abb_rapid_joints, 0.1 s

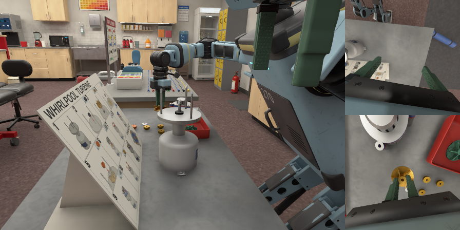R joints 128 60 -103 106 92 -82 6, 500 -327 84, 0 1 -100, -63 78 1, 21. L joints 60 121 1 122 130 -100 28, 295 417 348, 0 0 -100, 0 100 0, 110. Torso joints 347. Base. Camera 408 682 375, 3 -95 -32, -100 -4 1
T_ROB_R: MoveAbsJ [127.6,60.0,-102.8,106.0,91.6,-81.7,6.4], vmax, fine, tool0;
T_ROB_R: g_MoveTo 20.7;
T_ROB_L: MoveAbsJ [59.5,120.6,1.1,121.9,130.5,-100.2,28.1], vmax, fine, tool0;
T_ROB_L: g_MoveTo 110.0;
Set_torso [347.4];
Set_base [0.0,0.0,0.0];

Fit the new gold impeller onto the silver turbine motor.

T_ROB_R: MoveAbsJ [135.1,59.9,-101.7,105.8,97.2,-88.0,5.9], vmax, fine, tool0;
T_ROB_R: g_MoveTo 10.8;
T_ROB_L: MoveAbsJ [59.6,120.9,1.2,121.7,130.7,-100.2,27.9], vmax, fine, tool0;
Set_torso [345.5];
